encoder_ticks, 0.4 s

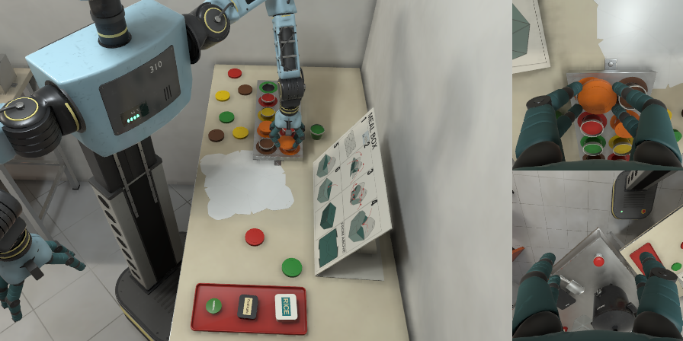R joints 85 114 -72 139 101 -97 -64, 269 -392 373, 0 0 -100, 0 100 0, 112, tips 19 -66 131, 19 66 131, -19 66 131, -19 -66 131. L joints 41 101 -101 122 57 -37 75, 203 428 76, 0 0 -100, -78 -62 0, 40, tips 19 27 131, 19 -28 131, -19 -31 131, -19 29 131. Torso joints 896. Base. Camera 805 -406 1134, -43 48 -76, 75 66 0
3015,3344,1226,3625,3200,942,1316,112,19,-66,131,19,66,131,-19,66,131,-19,-66,131,2514,3195,903,3433,2699,1627,2903,40,19,27,131,19,-28,131,-19,-31,131,-19,29,131,896,0,0,2048

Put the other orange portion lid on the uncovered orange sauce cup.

3015,3344,1226,3625,3200,942,1316,112,19,-66,131,19,66,131,-19,66,131,-19,-66,131,2497,3214,904,3380,2771,1674,2816,25,18,24,130,19,-22,129,-19,-23,130,-19,22,130,896,0,0,2048
